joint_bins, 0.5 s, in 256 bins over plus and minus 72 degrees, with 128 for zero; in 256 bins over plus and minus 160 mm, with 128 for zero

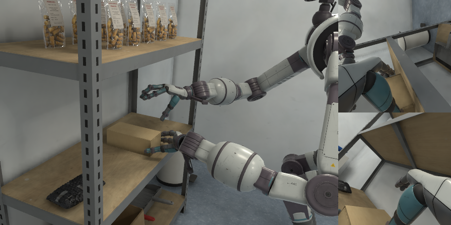R joints 80 23 -65 101 -7 -21 54, 784 213 175, 51 56 -65, 44 48 76, 119, tips 21 -14 152, 30 130 154, 6 130 154. L joints 31 36 -3 107 86 -34 -131, 730 293 41, 94 -2 -34, 1 100 -1, 119, tips 21 14 152, 30 -130 154, 6 -130 154. Torso joints 267. Camera 274 1335 601, 34 -88 -34, -92 -39 7

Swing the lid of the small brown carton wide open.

128 128 128 127 128 129 128 255 128 128 128 128 128 128 128 128 128 131 127 127 126 127 128 129 255 128 128 128 128 128 128 128 128 128 128
